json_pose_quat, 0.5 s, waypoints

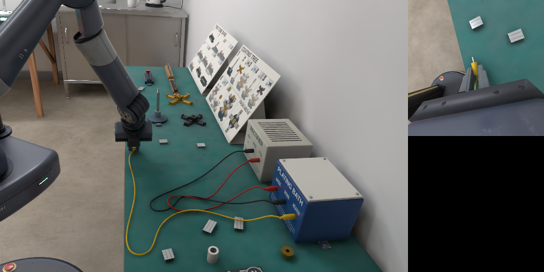R 245 401 22, -27 41 -87, 84 55 -1, 12. Base. Camera 767 -403 604, -29 83 -48, 92 37 9
{"arm": {"position": [0.245, 0.401, 0.022], "rotation": [0.226, -0.460, -0.850, -0.119], "gripper": 0.012}, "base": [0.000, 0.000, 0.000]}

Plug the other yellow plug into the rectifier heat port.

{"arm": {"position": [0.273, 0.412, 0.182], "rotation": [0.199, -0.621, -0.741, -0.164], "gripper": 0.000}}
